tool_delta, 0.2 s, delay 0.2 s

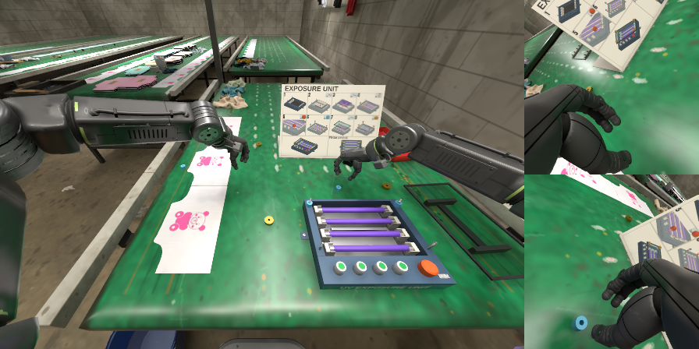R 278 395 438, 0 100 -1, -65 1 76, 29, tips 12 19 105, 21 60 105, 5 60 105, -8 34 55, -18 33 50. L -71 347 440, 0 100 0, -45 0 -90, 30, tips 12 -18 104, 20 -61 106, 6 -60 105, -8 -34 55, -18 -32 50. Base. Head 0 42. Camera 471, 0 67 74, 100 0 0

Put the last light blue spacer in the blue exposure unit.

R500501528499500500500t500499499i500500500r500500500l500500500 L368502500499499484500t500500500i500500500m500500500r500500500l501500499 B500500500 E499500
